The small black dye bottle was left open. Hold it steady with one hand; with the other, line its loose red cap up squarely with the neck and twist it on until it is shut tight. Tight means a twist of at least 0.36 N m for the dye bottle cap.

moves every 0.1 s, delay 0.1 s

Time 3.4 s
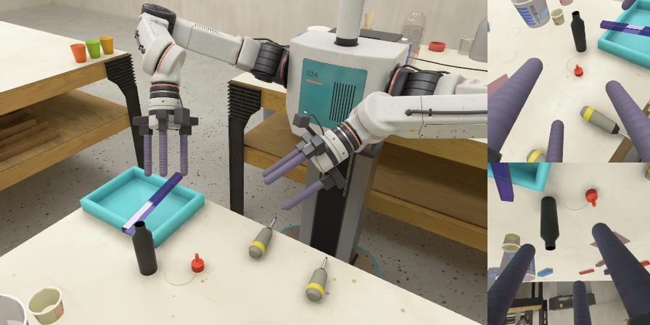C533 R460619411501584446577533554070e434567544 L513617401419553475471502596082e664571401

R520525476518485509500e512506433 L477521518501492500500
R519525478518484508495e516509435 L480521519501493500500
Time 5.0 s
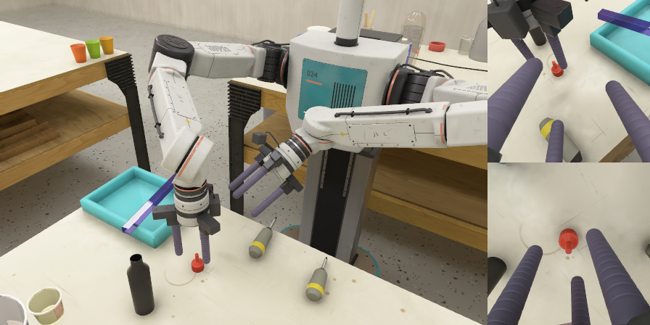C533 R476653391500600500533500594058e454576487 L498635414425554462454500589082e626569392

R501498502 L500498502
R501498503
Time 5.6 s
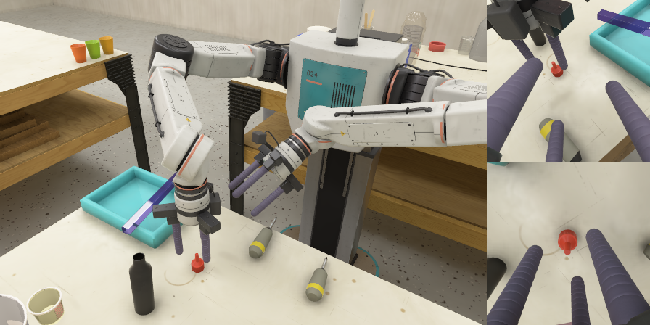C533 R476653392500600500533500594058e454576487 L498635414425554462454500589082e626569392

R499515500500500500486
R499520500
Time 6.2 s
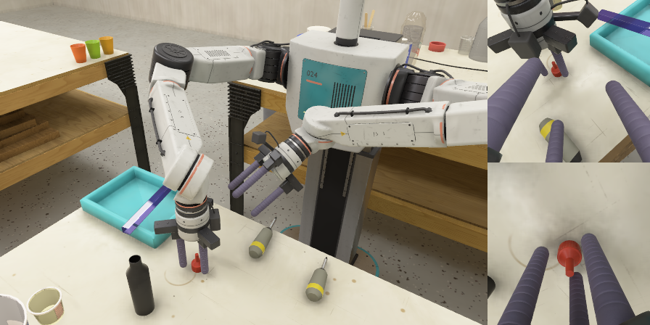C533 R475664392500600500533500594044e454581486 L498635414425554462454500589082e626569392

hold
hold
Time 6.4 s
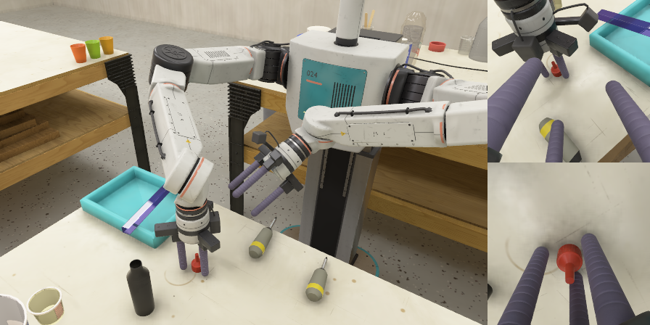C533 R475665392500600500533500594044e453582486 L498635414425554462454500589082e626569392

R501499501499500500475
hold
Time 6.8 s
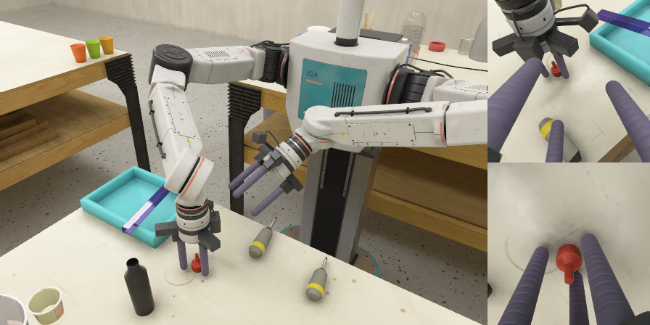C533 R475665392500600500533500594037e453582486 L498635414425554462454500589082e626569392

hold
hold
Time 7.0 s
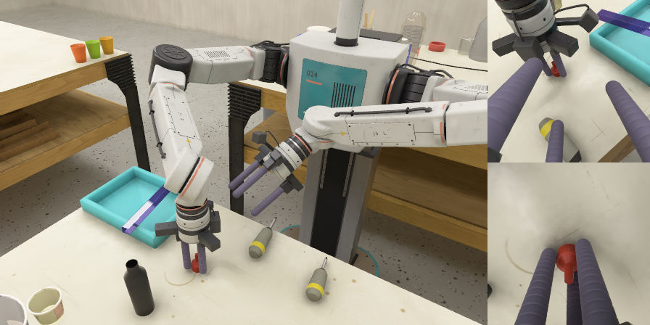C533 R475665392500600500533500594027e453582486 L498635414425554462454500589082e626569392

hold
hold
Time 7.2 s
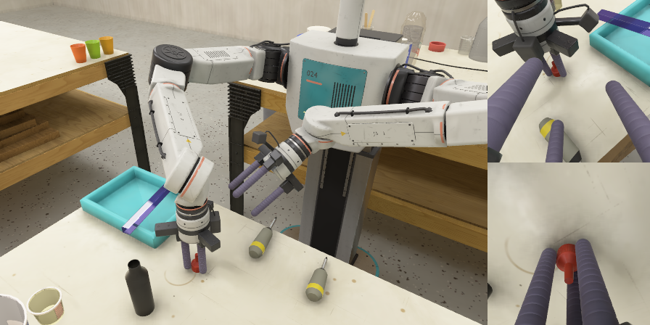C533 R475665392500600500533500594027e453582486 L498635414425554462454500589082e626569392

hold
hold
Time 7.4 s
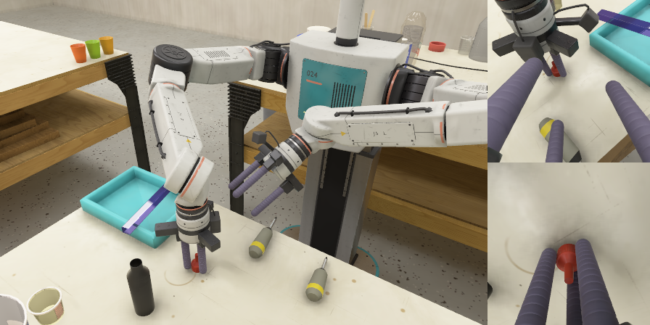C533 R475665392500600500533500594027e453582486 L498635414425554462454500589082e626569392

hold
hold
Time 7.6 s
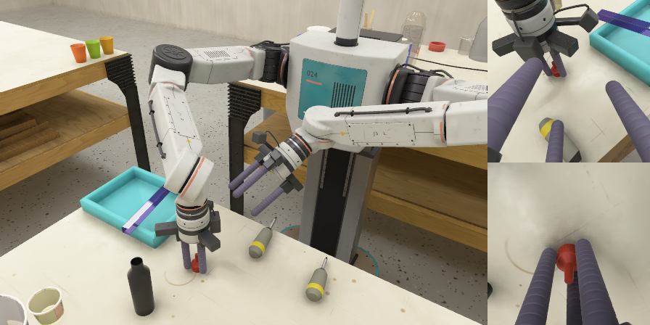C533 R475665392500600500533500594027e453582486 L498635414425554462454500589082e626569392

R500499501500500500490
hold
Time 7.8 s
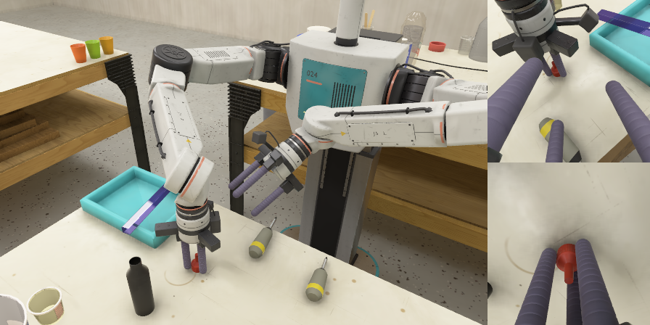C533 R475665392500600500533500594027e453582486 L498635414425554462454500589082e626569392

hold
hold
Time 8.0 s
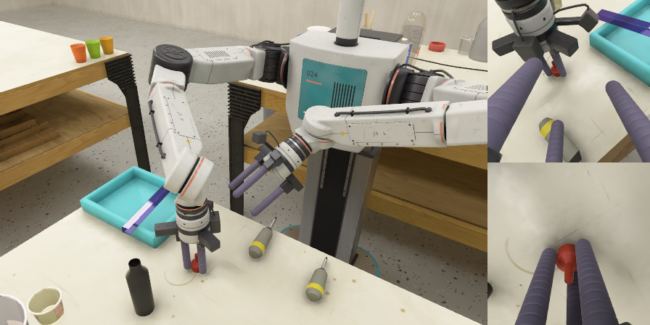C533 R475665392500600500533500594027e453582486 L498635414425554462454500589082e626569392

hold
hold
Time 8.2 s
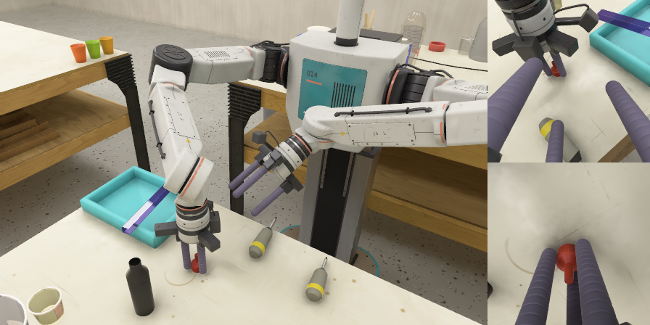C533 R475665392500600500533500594027e453582486 L498635414425554462454500589082e626569392

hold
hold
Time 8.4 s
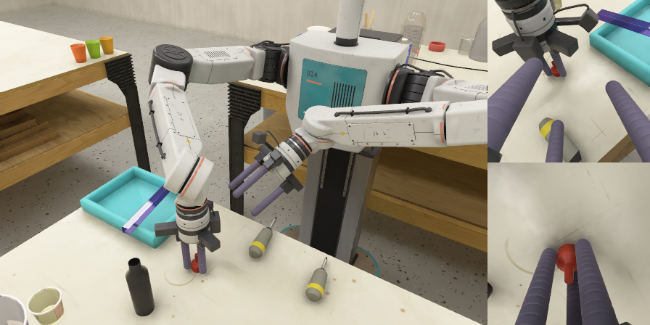C533 R475665392500600500533500594027e453582486 L498635414425554462454500589082e626569392

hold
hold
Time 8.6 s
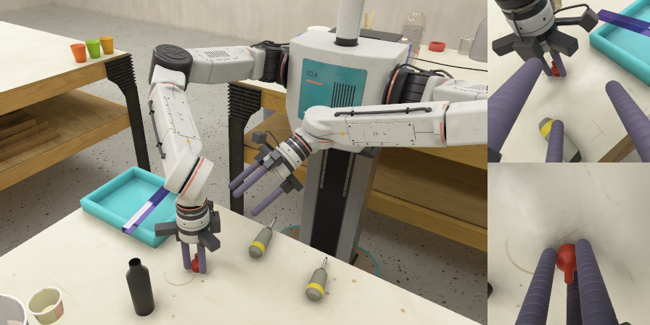C533 R475665392500600500533500594027e453582486 L498635414425554462454500589082e626569392

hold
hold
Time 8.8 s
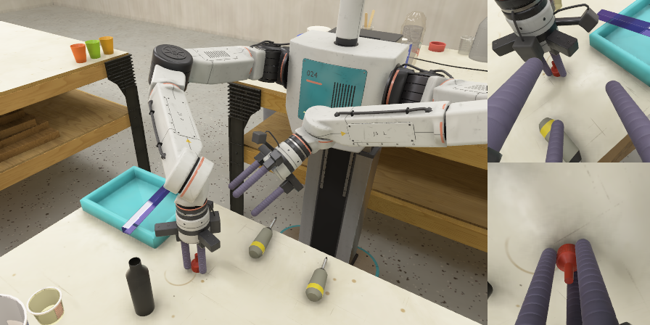C533 R475665392500600500533500594027e453582486 L498635414425554462454500589082e626569392

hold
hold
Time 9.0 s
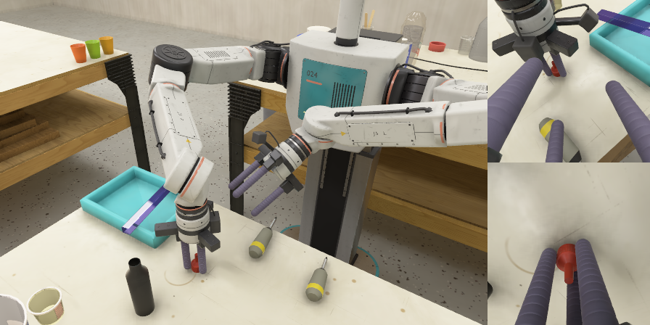C533 R475665392500600500533500594027e453582486 L498635414425554462454500589082e626569392

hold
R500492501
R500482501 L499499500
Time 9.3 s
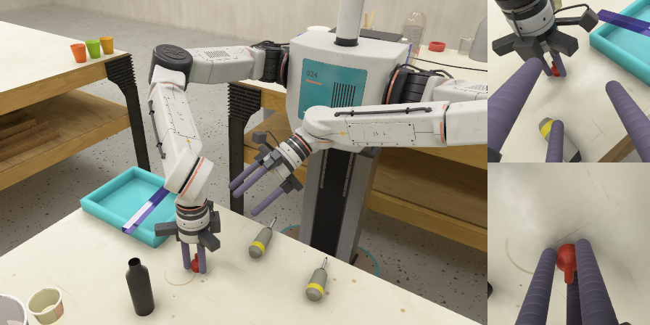C533 R475665392500600500533500594027e453582486 L498635414425554462454500589082e626569392

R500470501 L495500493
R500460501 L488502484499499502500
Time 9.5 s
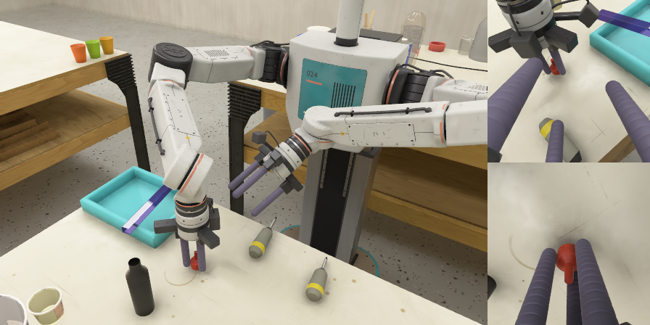C533 R475662392500600499533501594027e453580487 L498635414425554461454500589082e626569392

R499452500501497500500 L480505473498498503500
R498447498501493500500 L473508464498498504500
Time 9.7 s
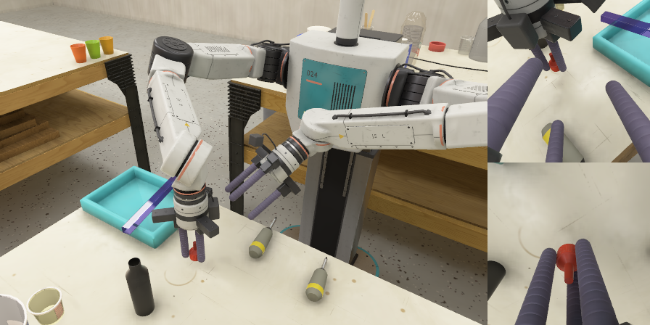C533 R475653392500600499533501594027e454576488 L495635410425553461454500589082e625570391

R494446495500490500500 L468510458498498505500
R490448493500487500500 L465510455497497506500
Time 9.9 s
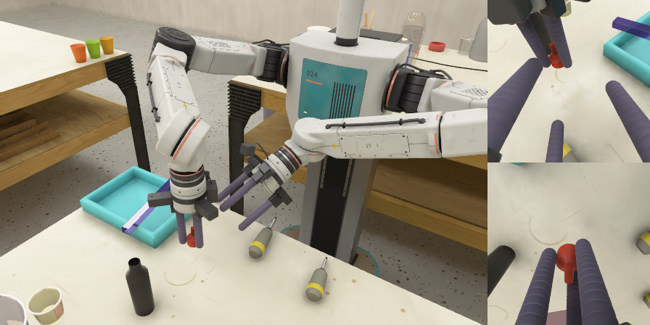C533 R474642391500600500529500596027e456570488 L489637402424551459452500588082e622573390

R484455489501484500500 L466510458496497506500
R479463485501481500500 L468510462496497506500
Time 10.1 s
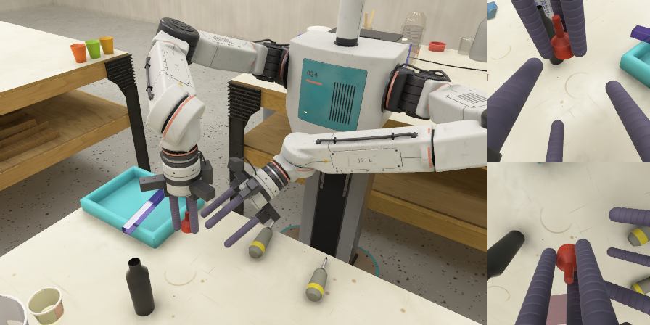C533 R472630389500600500519500598027e458564487 L481640392423547456450500587082e618578389

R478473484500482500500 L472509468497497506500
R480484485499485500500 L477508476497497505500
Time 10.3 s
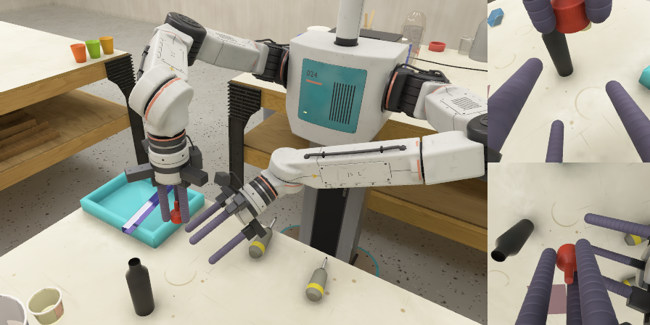C533 R467622386501600501505499600027e463562484 L474642383423542453448500586082e613583389

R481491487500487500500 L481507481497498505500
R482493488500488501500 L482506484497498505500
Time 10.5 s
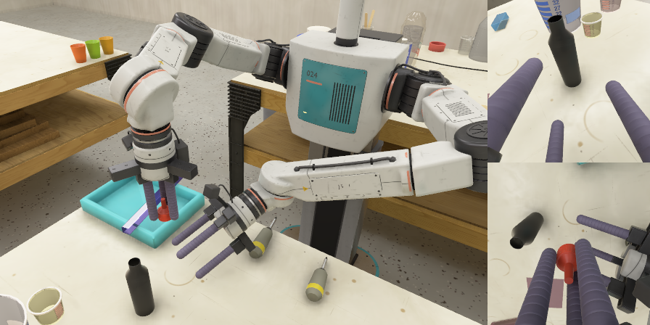C533 R463618382501600500493500600027e467562480 L469645377422539450446500584082e609587389

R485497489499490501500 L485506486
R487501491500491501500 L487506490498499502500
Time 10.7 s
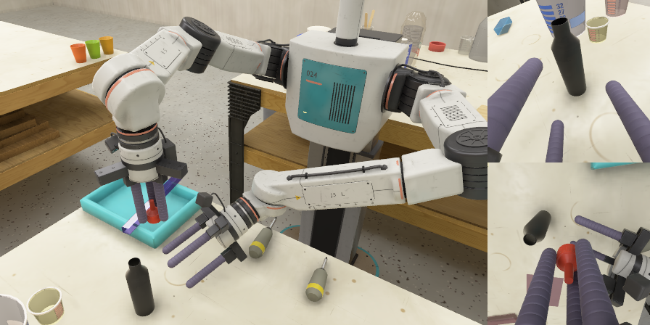C533 R459617379501600501484499599027e473564476 L465646373422535448445500583082e606591389

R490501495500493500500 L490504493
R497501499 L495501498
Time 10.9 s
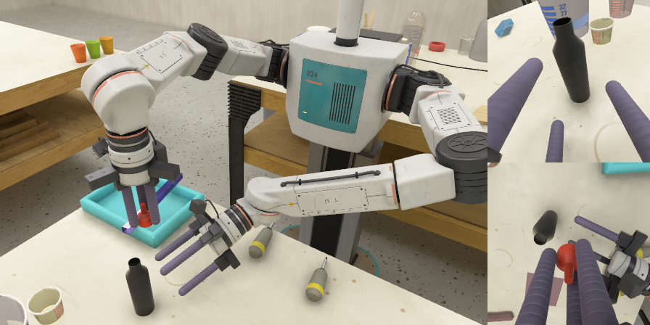C533 R455617376501600501477499597027e477567471 L462648370422533447444500583082e604593389

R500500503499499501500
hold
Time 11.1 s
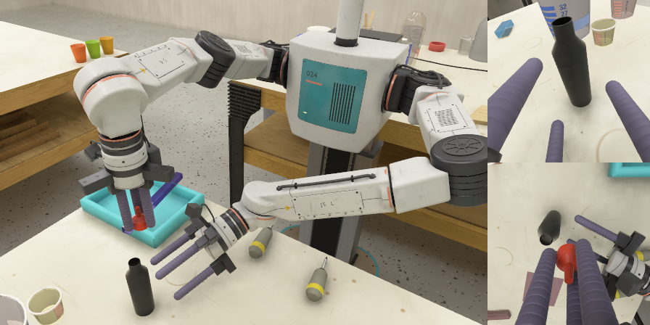C533 R454617375501600501475500597027e481569469 L460649369422533447444500583082e602594390

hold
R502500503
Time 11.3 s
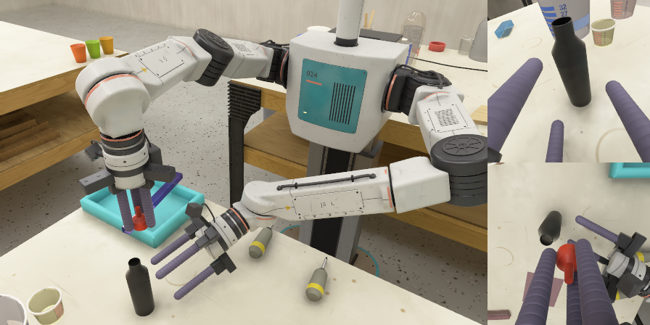C533 R454617375500600500474500597027e479568470 L461648369422533447444500583082e602594390

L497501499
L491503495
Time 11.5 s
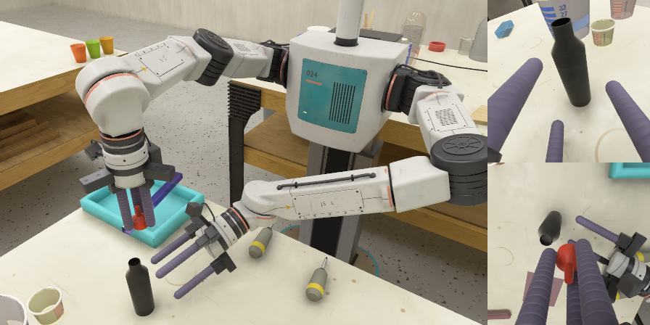C533 R454617375500600500474500597027e479569469 L461648369422533447444500583082e602594390

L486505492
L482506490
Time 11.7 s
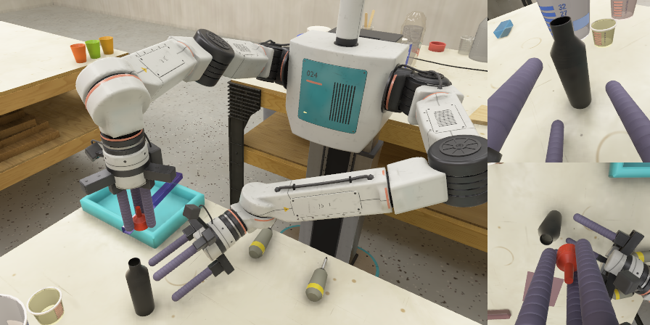C533 R454617375500600500474500597027e479569469 L459649368422533447444500583082e601595390

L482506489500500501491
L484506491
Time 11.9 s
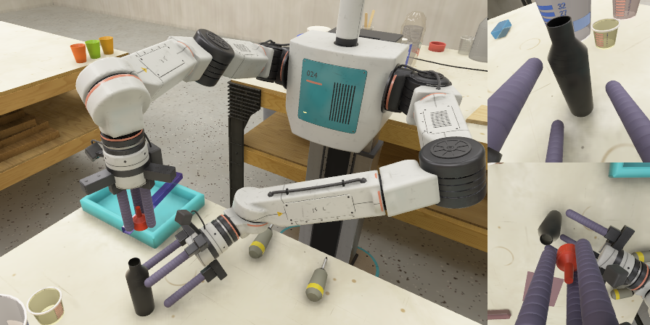C533 R454617375500600500474500597027e479569469 L455651365422533447444500583082e597597391

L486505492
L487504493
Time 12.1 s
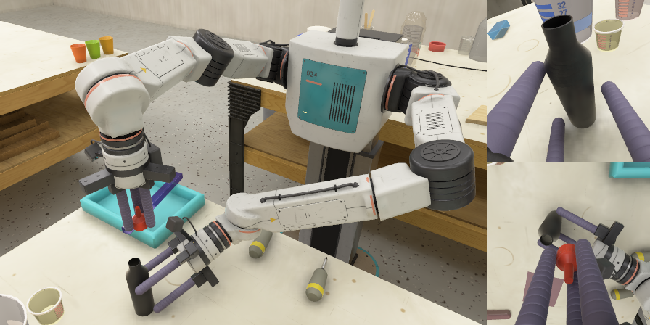C533 R454617375500600500474500597027e479569469 L451653363421532447444500583073e594599392

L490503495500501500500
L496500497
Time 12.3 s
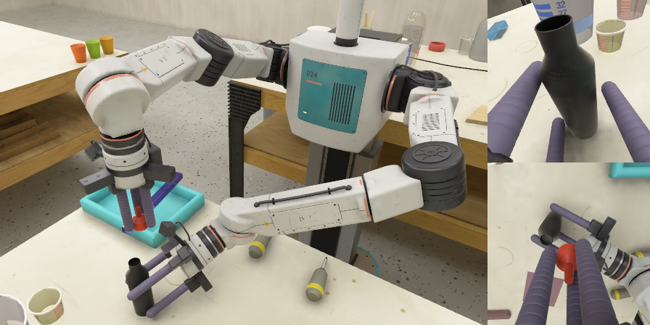C533 R454617375500600500474500597027e479569469 L448654361421532447444500583073e591600393

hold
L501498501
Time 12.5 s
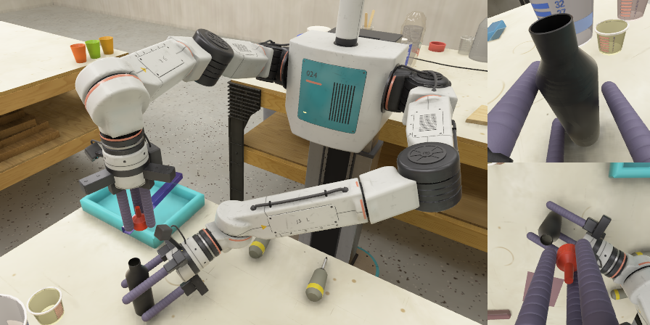C533 R454617375500600500474500597027e479569469 L446654360421533448445500583073e590601393

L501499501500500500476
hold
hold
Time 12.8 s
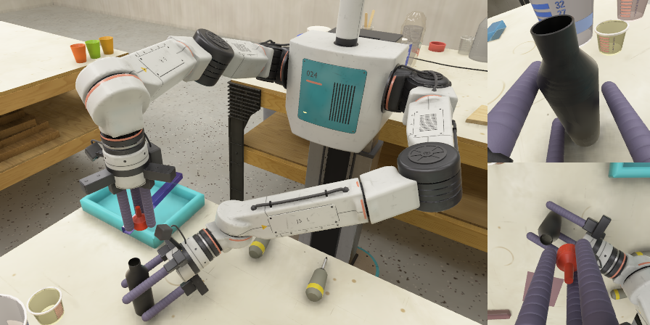C533 R454617375500600500474500597027e479568469 L446654360421533448445500583073e590601393

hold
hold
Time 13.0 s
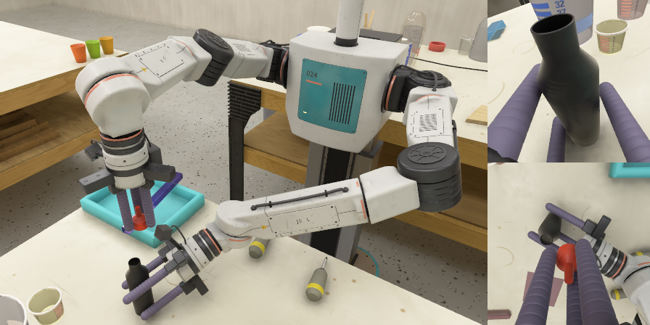C533 R454617375500600500474500597027e479569469 L446654360421533448445500583060e590601393

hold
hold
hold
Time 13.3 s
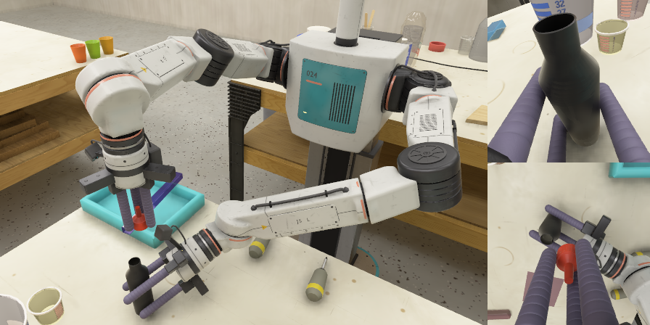C533 R454617375500600500474500597027e479569469 L446654360421533448445500583058e590601393

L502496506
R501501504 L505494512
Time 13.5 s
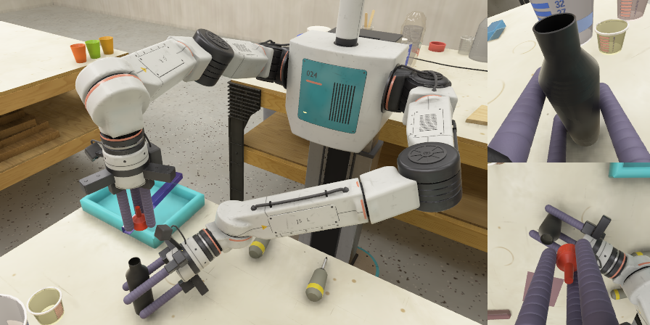C533 R454617375500600500474500597027e479569469 L447654360421533448445500583058e590601393

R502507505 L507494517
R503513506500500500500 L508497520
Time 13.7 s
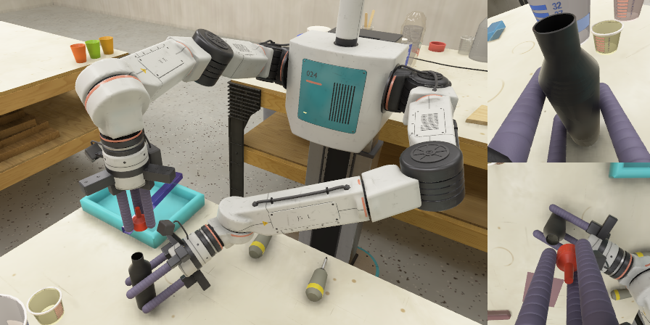C533 R454618375500600500474500597027e479569470 L448653363421533448445500583058e591600393

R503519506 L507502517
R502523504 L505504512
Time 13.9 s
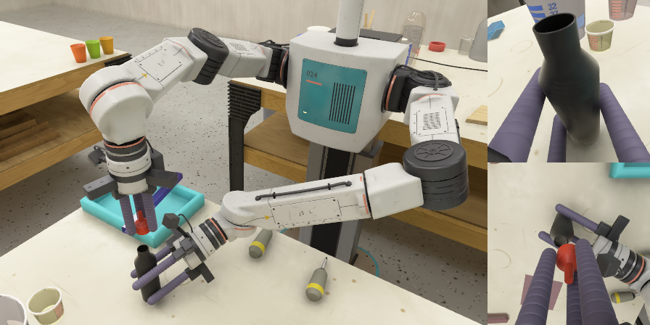C533 R455621376500600500474500597027e476568471 L449653368421533448445500583058e592599392

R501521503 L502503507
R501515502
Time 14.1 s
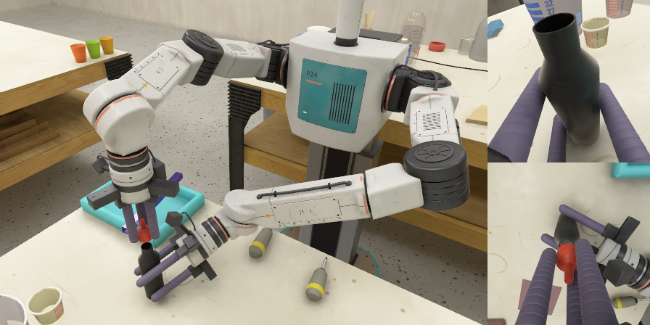C533 R455627376500600500474500597027e473570473 L450654369421533448445500583058e593599392

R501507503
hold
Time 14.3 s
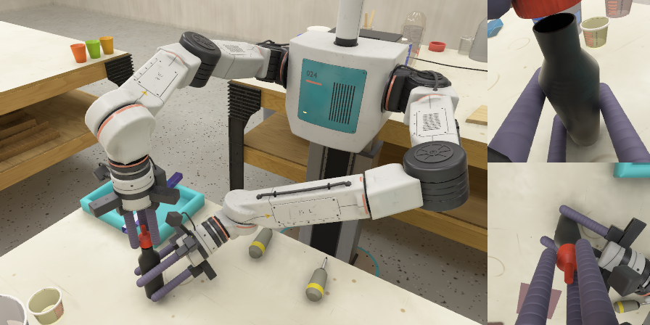C533 R455630376500600500474500597027e472571473 L450654370421533448445500583058e592599392

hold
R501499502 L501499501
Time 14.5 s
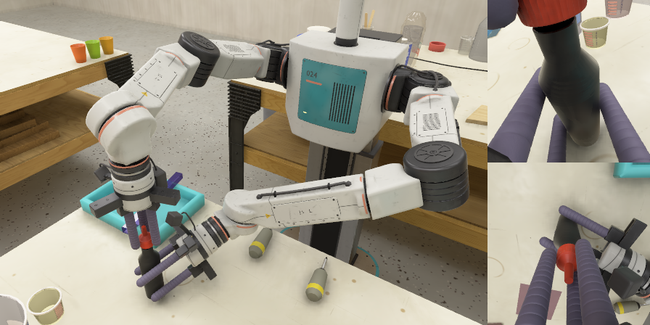C533 R455630376500600500474500597027e471571474 L450654370421533448445500583058e592599392

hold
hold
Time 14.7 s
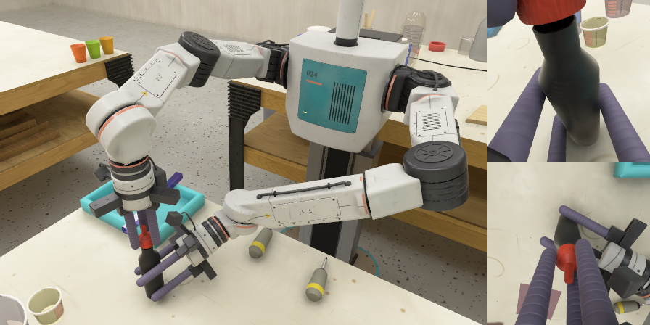C533 R455630376500600500474500597027e471571474 L450654370421533448445500583058e592600392

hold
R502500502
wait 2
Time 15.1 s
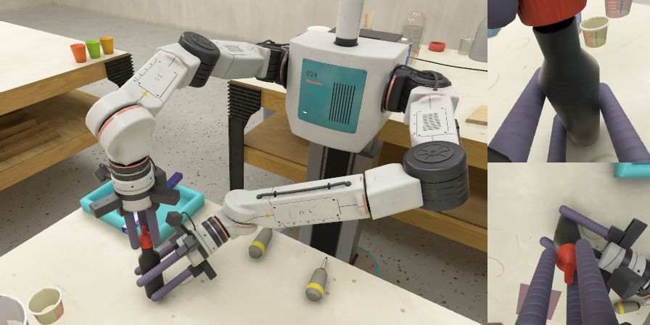C533 R455630376500600500474500597027e471571474 L450654370421533448445500583058e592600392

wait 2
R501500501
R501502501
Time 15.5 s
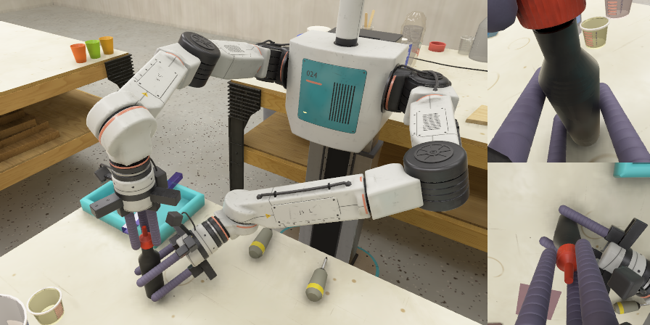C533 R455630376500600500474500597027e471571474 L450654370421533448445499583058e592600392

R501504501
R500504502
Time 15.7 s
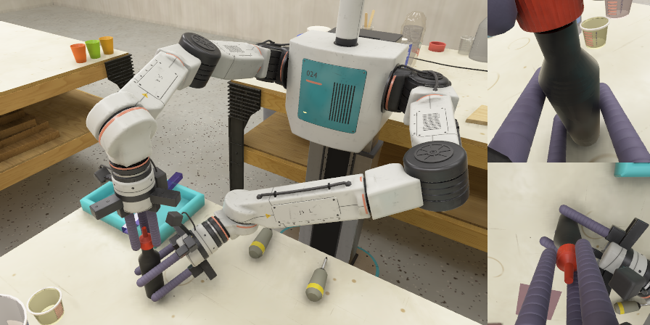C533 R455631376500600500474500597027e471572473 L450654370421533448445499583058e592600392

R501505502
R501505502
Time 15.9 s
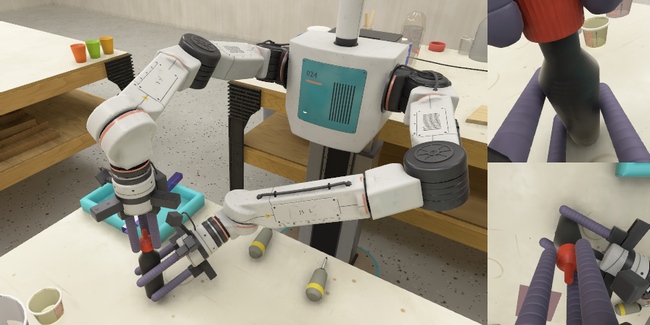C533 R455632376500600500474500597027e471572473 L450654370421533448445499583058e592600392

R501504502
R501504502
